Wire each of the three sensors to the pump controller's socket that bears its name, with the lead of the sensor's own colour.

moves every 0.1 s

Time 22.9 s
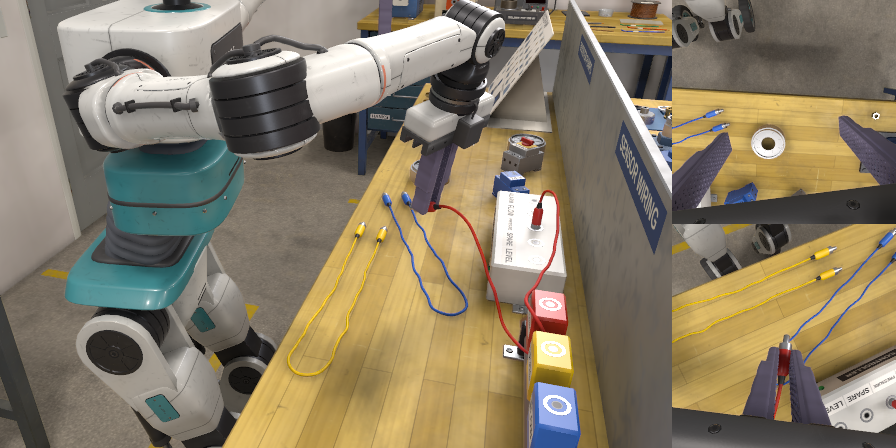C528 R534596443492598520572492569013e486537377 L526569575500600500506500600128e467527615

R509468486489496486500
R510469484489496486500
R511471481488496487500
R513474479488495487500
R514477476488495486500
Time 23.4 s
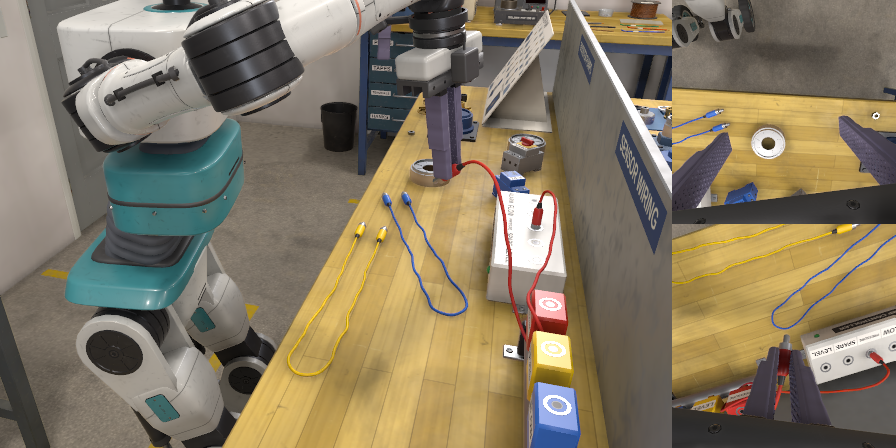C528 R540579433518598499563489577013e481528377 L526569575500600500506500600128e467527615

R516481473488496486500e487490494
R517486471488496487500e487493493
R518491470488496487500
R519496469488496486500
R519500469489495486500
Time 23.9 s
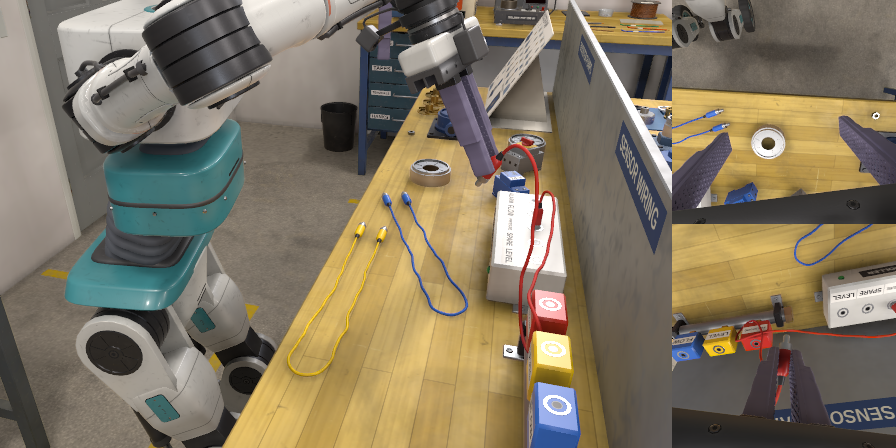C528 R550572417544588480554492584013e475526372 L526569575500600500506500600128e467528615

R519503469489495486500
R519507470488496486500
R519511471488496486500
R519519472489496486500
R519527475490496487500
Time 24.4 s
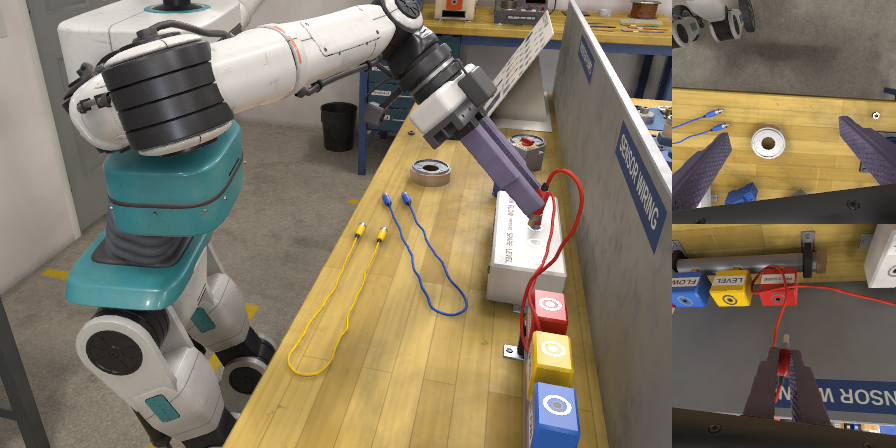C528 R561578400567567468545497589013e468535364 L526569575500600500506500600128e467528615

R515533482492497491500e497517493
R511535490495498495500e501512497
R507528496e504510500
R504519498
R501509499
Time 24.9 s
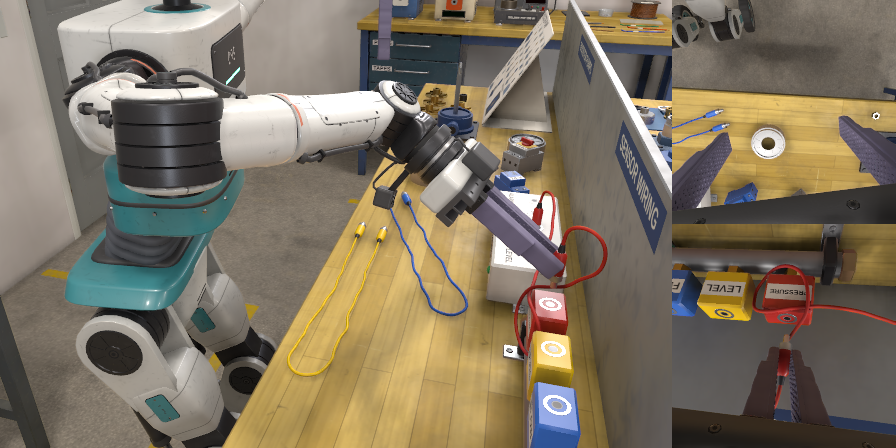C528 R567594395574558466542500591013e468542362 L526569575500600500506500600128e467528615

hold
R500499500
hold
hold
hold
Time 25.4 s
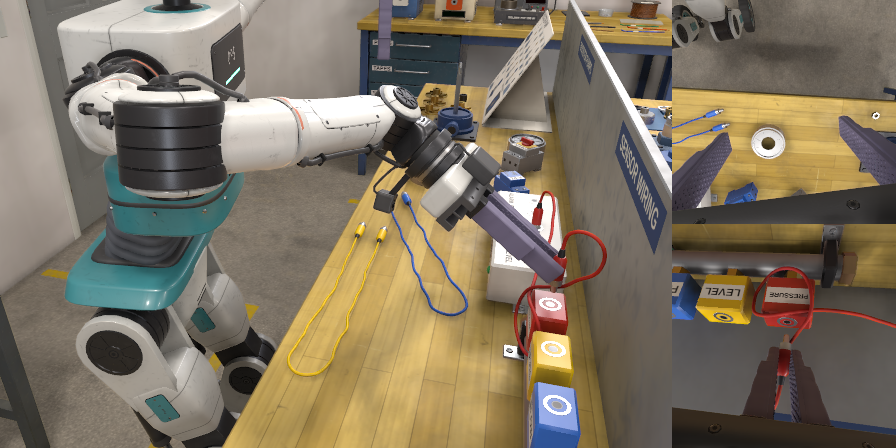C528 R567594395574558466542500591013e468542362 L526569575500600500506500600128e467528615

R499505499
R499510499500500499500
R499511499
R500510500
R500510500
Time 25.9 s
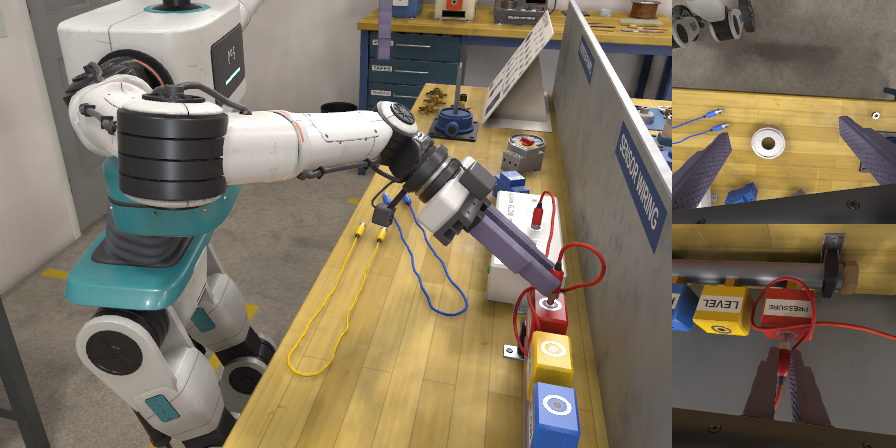C528 R567599395575557466542500591013e469544362 L526569575500600500506500600128e467528615

R500511500
R499512500501500502500
R499513499501500503500
R499512499501500503500
hold
hold
